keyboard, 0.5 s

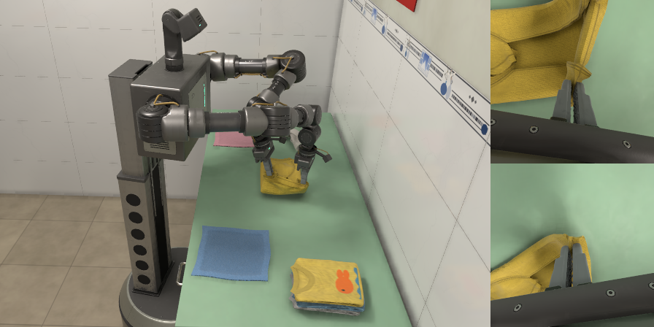R 264 949 1407, 0 100 0, -35 0 -94, 4. L 130 947 1458, 28 95 -10, -34 0 -94, 6. Base. Camera 1838, 2 53 85, 100 -3 0

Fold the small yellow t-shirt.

R> x1 L> x2
